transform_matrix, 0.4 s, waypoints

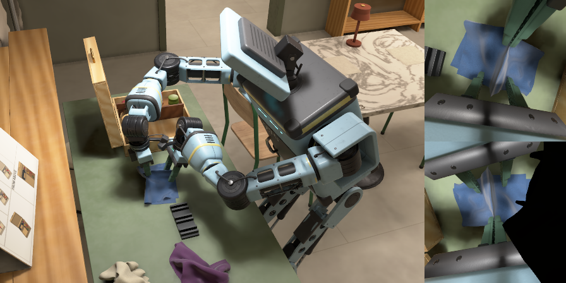R 535 -174 69, -14 2 -99, 7 100 1, 2. L 457 -163 40, 37 -2 -93, -6 -100 0, 48. Base. Camera 888 1020 1192, -35 -70 -62, -90 43 3
right matrix: -0.987 0.072 -0.141 0.535 0.069 0.997 0.023 -0.174 0.142 0.013 -0.990 0.069; gripper: 0.002
left matrix: 0.928 -0.064 0.368 0.457 -0.060 -0.998 -0.022 -0.163 0.368 -0.001 -0.930 0.040; gripper: 0.048
base: 0.000 0.000 0.000

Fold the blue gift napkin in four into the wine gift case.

right gripper: 0.006
left matrix: 0.927 -0.064 0.369 0.458 -0.059 -0.998 -0.024 -0.163 0.369 0.000 -0.929 0.034; gripper: 0.045
